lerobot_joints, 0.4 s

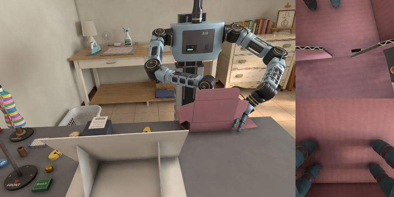R joints 60 16 -75 77 61 -88 -33, 494 -43 777, 0 0 -100, -1 100 0, 70, tips 19 -44 131, 19 42 131, -19 43 131, -19 -43 131. L joints 55 45 -78 84 108 -57 15, 471 97 775, -8 -66 -75, -99 12 0, 112, tips 18 95 112, 19 -96 111, -19 -94 113, -19 94 113. Torso joints 659. Base. Camera 1236 -294 1332, -88 -3 -47, 0 100 -6
{"right_j1.pos": 60.2, "right_j2.pos": 16.3, "right_j3.pos": -75.4, "right_j4.pos": 77.1, "right_j5.pos": 60.8, "right_j6.pos": -88.4, "right_j7.pos": -33.1, "right_grip.pos": 62, "right_thumb_x.pos": 18.8, "right_thumb_y.pos": -43.5, "right_thumb_z.pos": 131.3, "right_index_x.pos": 18.6, "right_index_y.pos": 42.2, "right_index_z.pos": 130.9, "right_middle_x.pos": -18.6, "right_middle_y.pos": 42.8, "right_middle_z.pos": 130.9, "right_ring_x.pos": -18.6, "right_ring_y.pos": -43.2, "right_ring_z.pos": 131.2, "left_j1.pos": 55.5, "left_j2.pos": 44.7, "left_j3.pos": -78.3, "left_j4.pos": 84.4, "left_j5.pos": 108.2, "left_j6.pos": -56.7, "left_j7.pos": 15.4, "left_grip.pos": 100, "left_thumb_x.pos": 18.2, "left_thumb_y.pos": 95.0, "left_thumb_z.pos": 112.3, "left_index_x.pos": 18.6, "left_index_y.pos": -96.3, "left_index_z.pos": 110.9, "left_middle_x.pos": -18.6, "left_middle_y.pos": -94.5, "left_middle_z.pos": 112.8, "left_ring_x.pos": -18.6, "left_ring_y.pos": 94.4, "left_ring_z.pos": 113.1, "t1.pos": 658.6, "forward.pos": 0.0, "left.pos": 0.0, "turn_left.pos": 0.0}

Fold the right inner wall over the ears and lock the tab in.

{"right_j1.pos": 59.3, "right_j2.pos": 16.8, "right_j3.pos": -75.5, "right_j4.pos": 77.1, "right_j5.pos": 60.6, "right_j6.pos": -86.8, "right_j7.pos": -33.7, "right_grip.pos": 62, "right_thumb_x.pos": 17.8, "right_thumb_y.pos": -40.5, "right_thumb_z.pos": 131.2, "right_index_x.pos": 18.6, "right_index_y.pos": 43.6, "right_index_z.pos": 131.2, "right_middle_x.pos": -18.6, "right_middle_y.pos": 42.6, "right_middle_z.pos": 131.0, "right_ring_x.pos": -18.6, "right_ring_y.pos": -42.8, "right_ring_z.pos": 130.8, "left_j1.pos": 54.4, "left_j2.pos": 46.5, "left_j3.pos": -79.5, "left_j4.pos": 90.9, "left_j5.pos": 103.4, "left_j6.pos": -48.7, "left_j7.pos": 26.9, "left_grip.pos": 100, "left_thumb_x.pos": 18.2, "left_thumb_y.pos": 95.0, "left_thumb_z.pos": 112.4, "left_index_x.pos": 18.6, "left_index_y.pos": -91.9, "left_index_z.pos": 114.3, "left_middle_x.pos": -18.6, "left_middle_y.pos": -94.4, "left_middle_z.pos": 113.1, "left_ring_x.pos": -18.6, "left_ring_y.pos": 94.5, "left_ring_z.pos": 113.0, "t1.pos": 657.8, "forward.pos": -0.1, "left.pos": -0.1, "turn_left.pos": 0.0}
